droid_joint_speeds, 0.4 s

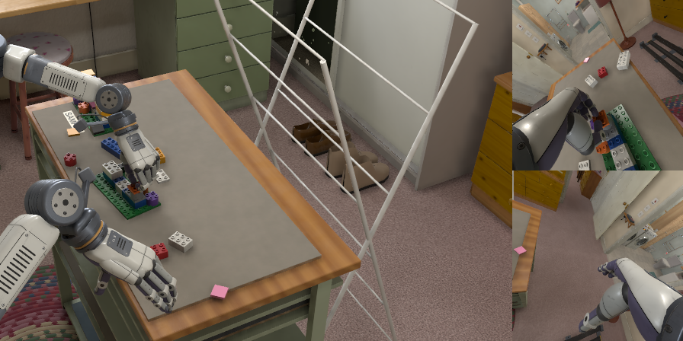R joints 94 31 -69 94 -117 94 -122, 614 -108 296, 0 0 -100, 100 0 0, 96, tips 15 -12 123, 21 106 124, 4 106 125, -13 107 122, -28 104 102. L joints 80 86 -93 96 115 -50 -49, 486 440 67, 1 0 -100, -69 72 0, 1, tips 18 -35 105, 19 -58 106, 6 -43 74, -10 -40 66, -21 -39 60. Torso joints 696. Base. Camera 855 -947 1214, -5 79 -61, 100 9 4

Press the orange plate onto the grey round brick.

[0.00, -0.01, 0.00, -0.01, 0.00, 0.00, 0.00, 0.00, 0.000, 0.000, 0.000, 0.000, 0.000, 0.000, 0.000, 0.000, 0.000, 0.000, 0.000, 0.000, 0.000, 0.000, 0.000, -0.03, -0.01, -0.01, -0.02, 0.01, 0.03, -0.03, 0.92, 0.000, 0.004, 0.005, -0.004, -0.011, 0.007, 0.000, 0.000, 0.000, 0.000, 0.000, 0.000, 0.000, 0.000, 0.000, -0.001, 0.000, 0.000, 0.000]
